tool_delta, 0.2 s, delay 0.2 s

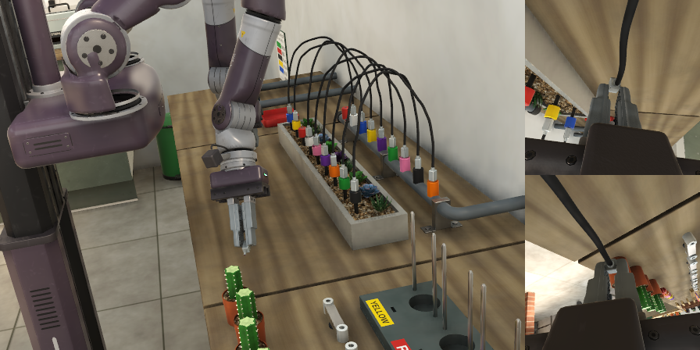R -92 508 970, 0 83 -55, 97 -13 -19, 11. L -88 497 1467, 14 83 53, -98 4 19, 11. Base. Camera 589, -5 37 93, 99 12 0

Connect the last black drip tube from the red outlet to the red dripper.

R518504433493524515489 L433540479504525492489 B500500500
